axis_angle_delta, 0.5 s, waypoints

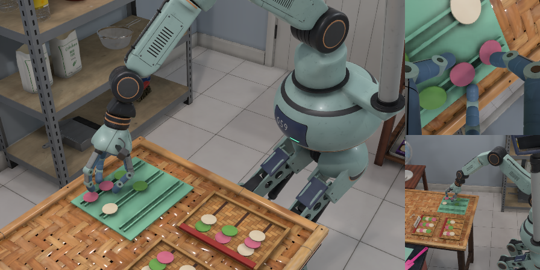R 643 30 44, 40 14 -91, 72 -67 21, 50, tips 0 -33 146, 29 17 146, -29 17 146. Base. Camera 929 944 853, -43 -69 -58, -85 53 0

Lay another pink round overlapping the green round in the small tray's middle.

position: 0.0 0.0 -0.1; gripper: 4.2; thumb: 0.0 0.2 0.1; index: -0.4 -0.2 0.0; middle: 0.4 -0.2 0.0
base: 0.0 0.0 0.0
